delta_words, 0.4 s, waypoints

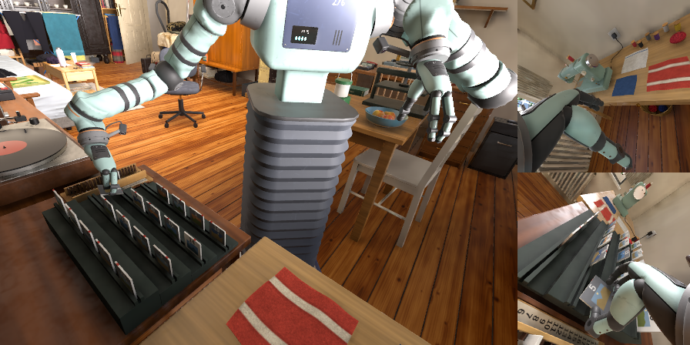R -346 404 527, -8 99 -10, 62 -3 -78, 28, tips 14 12 91, 13 69 91, 5 37 55. L 312 157 462, 0 100 0, -13 0 99, 81, tips 13 10 103, 18 -89 104, 3 -90 105. Base. Camera 1217, 4 52 85, 100 -7 0

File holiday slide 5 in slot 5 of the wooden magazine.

R up 18 tipaway 0 close 14t500509498i501491498m500500500 L right 0 tipaway 0 B500500500
